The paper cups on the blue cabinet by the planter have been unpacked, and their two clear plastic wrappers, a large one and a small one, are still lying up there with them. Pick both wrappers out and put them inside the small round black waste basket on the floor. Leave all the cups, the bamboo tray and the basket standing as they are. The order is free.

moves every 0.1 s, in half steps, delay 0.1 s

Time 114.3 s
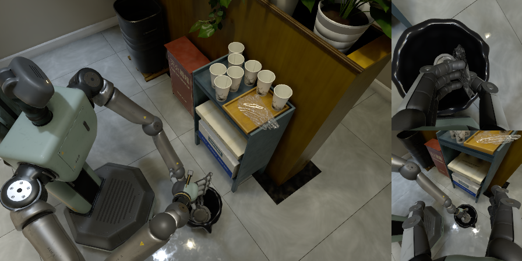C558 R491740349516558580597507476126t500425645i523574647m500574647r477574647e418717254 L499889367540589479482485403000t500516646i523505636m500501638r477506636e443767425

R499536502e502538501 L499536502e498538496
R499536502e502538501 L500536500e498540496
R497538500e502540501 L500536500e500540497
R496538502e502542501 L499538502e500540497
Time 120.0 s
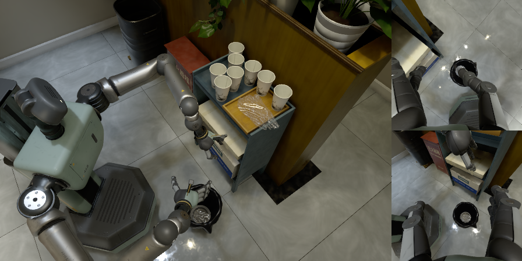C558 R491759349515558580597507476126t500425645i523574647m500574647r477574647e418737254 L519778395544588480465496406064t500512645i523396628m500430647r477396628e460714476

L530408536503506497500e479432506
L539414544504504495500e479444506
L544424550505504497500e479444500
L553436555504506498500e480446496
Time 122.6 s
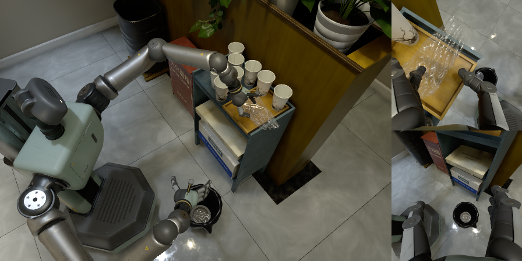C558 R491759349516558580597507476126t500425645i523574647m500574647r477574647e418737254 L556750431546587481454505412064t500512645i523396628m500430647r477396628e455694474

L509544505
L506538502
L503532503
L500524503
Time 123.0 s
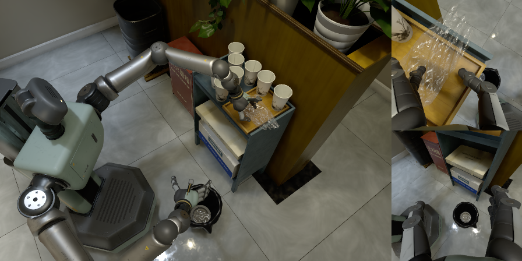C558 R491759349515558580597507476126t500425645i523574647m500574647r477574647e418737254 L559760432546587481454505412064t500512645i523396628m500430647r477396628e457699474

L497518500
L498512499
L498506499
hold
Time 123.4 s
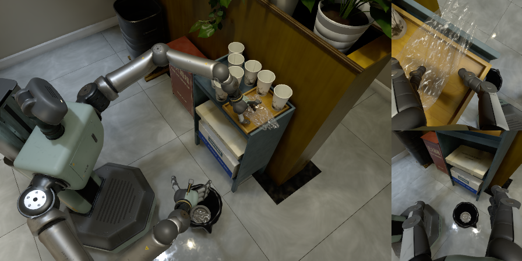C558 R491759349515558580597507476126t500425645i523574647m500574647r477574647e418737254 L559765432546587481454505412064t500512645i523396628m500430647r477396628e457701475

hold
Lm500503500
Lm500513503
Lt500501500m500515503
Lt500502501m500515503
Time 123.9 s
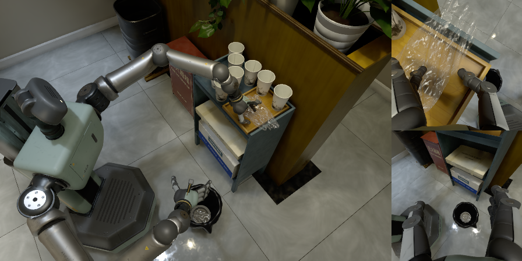C558 R491759349516558580597507476126t500425645i523574647m500574647r477574647e418737254 L559765432546586481454505412059t500511645i523396628m500434647r477396628e457701475

Lm500515502
Lt500503501m500515501
Lm500515501
Lt500504502m500515500
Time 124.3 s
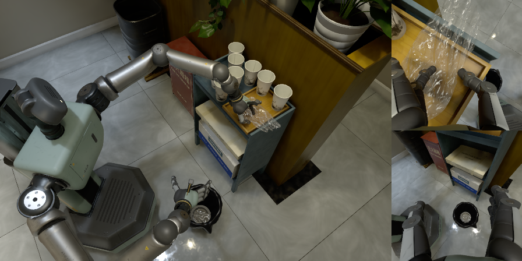C558 R491759349515558580597507476126t500425645i523574647m500574647r477574647e418737254 L559765432546586481454505412041t500511645i523396628m500452650r477396628e457701475

Lm500515499
Lm500515499
Lm500514498
Lt500502501m500514497
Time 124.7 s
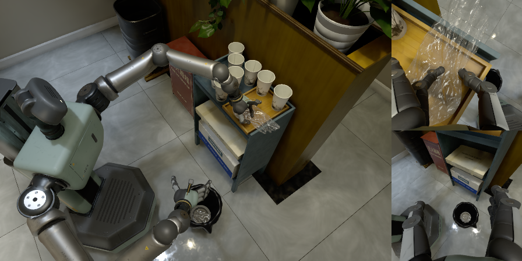C558 R491759349516558580597507476126t500425645i523574647m500574647r477574647e418737254 L559765432547586481454505412025t500512645i523396628m500470650r477396628e457701475

Lt500501500m500514496
Lt500500499m500514496
Lt500499499m500513495
L499500502t500498499m500513495
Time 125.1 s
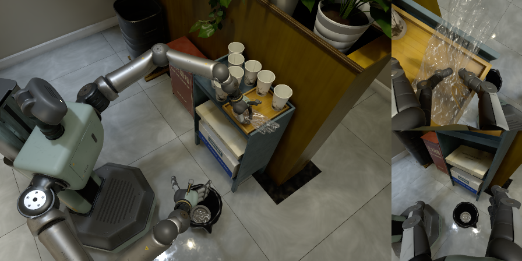C558 R491759349516558580597507476126t500425645i523574647m500574647r477574647e418737254 L559765432546586481454505412008t500512645i523396628m500486646r477396628e457701475

L499498502m500512494
L499494502t500498500m500509495
L497490500m500508496
L496484499t500498500
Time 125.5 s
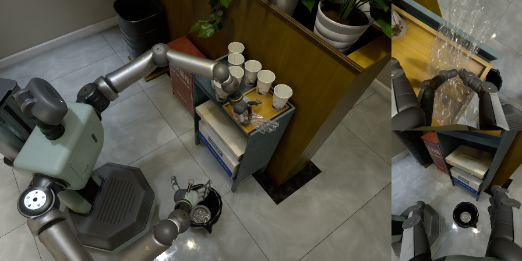C558 R491759349515558580597507476126t500425645i523574647m500574647r477574647e418737254 L559765433546587481454505412000t500512645i523396628m500495643r477396628e457701475

L496476499t500498500
L494462495
L491450489t500498499
L481442482
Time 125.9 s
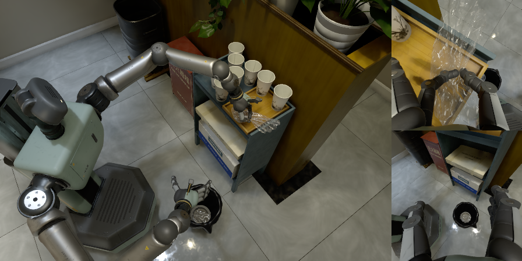C558 R491759349515558580597507476126t500425645i523574647m500574647r477574647e418737254 L559760432546587481454505412000t500514646i523396628m500497642r477396628e457699474

L472438474
L469442471
L471450473
L477460478e492470488
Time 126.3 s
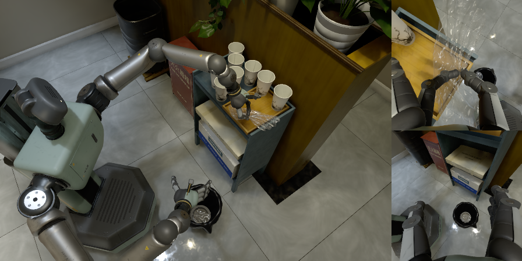C558 R491759349515558580597507476126t500425645i523574647m500574647r477574647e418737254 L554747427547586481454506412000t500514646i523396628m500498642r477396628e455693474

L481466482e490466487
L488478490e496478489
L493490496
hold
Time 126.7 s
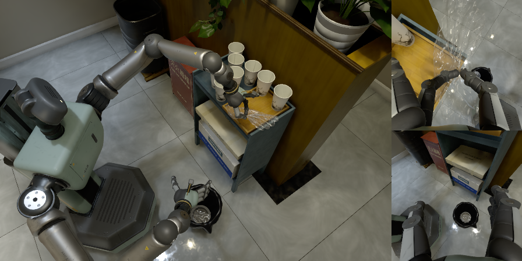C558 R491759349515558580597507476126t500425645i523574647m500574647r477574647e418737254 L550741424546587481454506411000t500514646i523396628m500498642r477396628e453686472

hold
hold
hold
hold
hold
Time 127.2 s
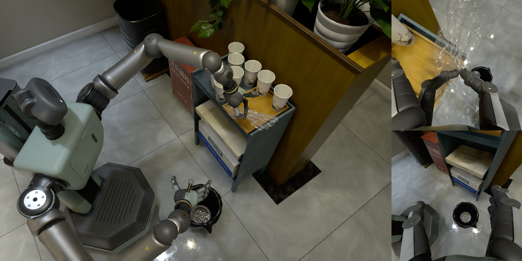C558 R491759349515558580597507476126t500425645i523574647m500574647r477574647e418737254 L550740424546587481454505412000t500514646i523396628m500498642r477396628e453686473

L480498486
L462498471499498502500
L447500458499498504500
L437506447499496504500
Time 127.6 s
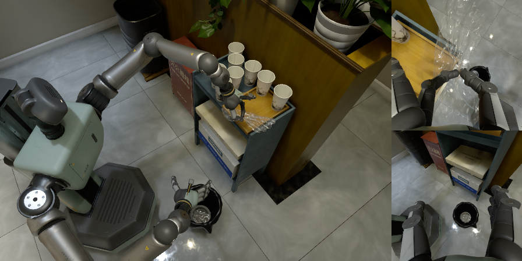C558 R491759349515558580597507476126t500425645i523574647m500574647r477574647e418737254 L545741419546587481455505411000t500514646i523396628m500498642r477396628e452686474

L431522439499496504500
L431540439499496504500
L438558443499496504500
L449572446498496506500
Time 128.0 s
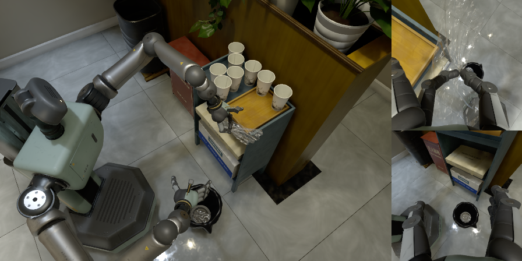C558 R491759349515558580597507476126t500425645i523574647m500574647r477574647e418737254 L531747406544588482457503410000t500514646i523396628m500498642r477396628e452687475

L462582455498496506500
L470590461497496503500e523528482
L474592465497496503500
L476592467499496504500
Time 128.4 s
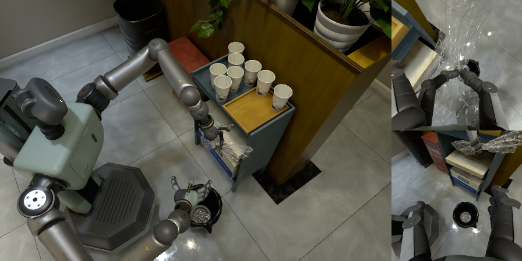C558 R491759349515558580597507476126t500425645i523574647m500574647r477574647e418737254 L523767397542589483461500408000t500514646i523396628m500498642r477396628e456692472

L477594465499496504500
L477596465497496503500
L477594468497496503500
L477594468499496504500
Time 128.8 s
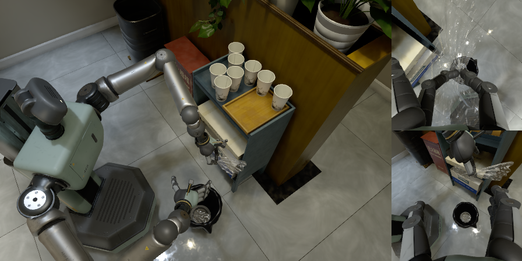C558 R491759349516558580597507476126t500425645i523574647m500574647r477574647e418737254 L518788389539590483464498407000t500514646i523396628m500498642r477396628e462701467

L477594465498496506500
L477594465496496505500e521544460
L477594468497496503500e519550459
L477594468497496503500e519556456
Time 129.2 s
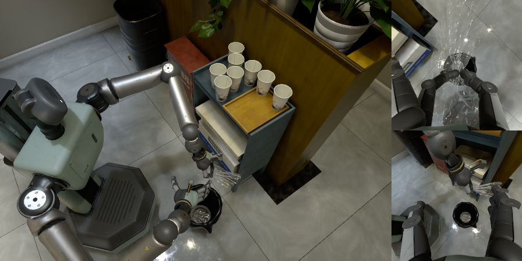C558 R491759349516558580597507476126t500425645i523574647m500574647r477574647e418737254 L514809381536592483467496406000t500514646i523396628m500498642r477396628e467711459

L477592468497496503500e516562459
L476592467499496504500e512562455
L476592467499496504500
L479592466497496503500
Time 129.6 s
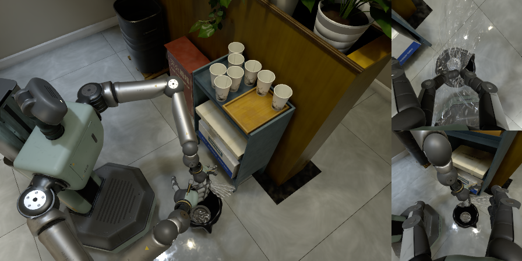C558 R491759349516558580597507476126t500425645i523574647m500574647r477574647e418737254 L509831374533593483470494405000t500514646i523396628m500498642r477396628e470724449

L480594470497496503500
L481590473497496503500
L486580480499496502500
L489576485
